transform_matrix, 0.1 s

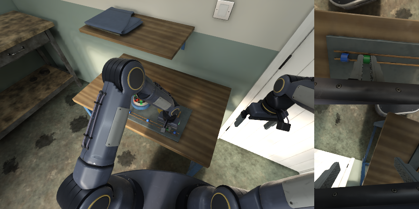R 367 -357 261, 0 0 -100, 0 100 0, 110. L 434 -19 36, 0 0 -100, 37 93 0, 13. Base. Camera 46 6 784, 60 6 -80, 10 -100 0
right matrix: -1.000 0.000 -0.002 0.367 0.000 1.000 0.001 -0.357 0.002 0.001 -1.000 0.261; gripper: 0.110
left matrix: -0.930 0.368 0.001 0.434 0.368 0.930 -0.002 -0.019 -0.002 -0.002 -1.000 0.036; gripper: 0.013
base: 0.000 0.000 0.000

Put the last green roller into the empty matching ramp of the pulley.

right matrix: -1.000 0.000 -0.001 0.367 0.000 1.000 0.000 -0.357 0.001 0.000 -1.000 0.261
left matrix: -0.930 0.368 0.002 0.434 0.368 0.930 -0.003 -0.018 -0.003 -0.002 -1.000 0.041; gripper: 0.008
